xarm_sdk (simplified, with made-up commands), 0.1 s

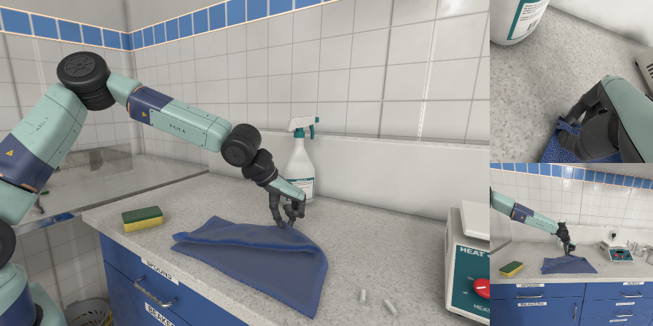R 356 516 906, 0 1 -100, 62 79 1, 2, tips 15 35 124, 16 59 126, 6 44 74, -10 40 66, -22 39 59. Camera 634 -13 1202, -59 77 -23, 80 61 -1
arm.set_servo_cartesian([356.3, 516.0, 906.4, 179.7, -0.1, 141.9])
arm.set_gripper_position(16)
arm.move_thumb(14.9, 34.6, 124.1)
arm.move_index(15.8, 59.1, 126.3)
arm.move_middle(6.3, 43.7, 73.9)
arm.move_ring(-9.9, 40.3, 65.8)
arm.move_little(-21.6, 38.9, 59.5)

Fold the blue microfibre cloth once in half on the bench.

arm.set_servo_cartesian([353.1, 512.0, 903.5, 179.9, 0.0, 142.0])
arm.set_gripper_position(0)
arm.move_thumb(14.9, 38.6, 124.1)
arm.move_index(15.8, 56.1, 125.3)
arm.move_middle(6.2, 43.9, 73.2)
arm.move_ring(-10.0, 40.4, 65.4)
arm.move_little(-21.0, 38.9, 59.2)
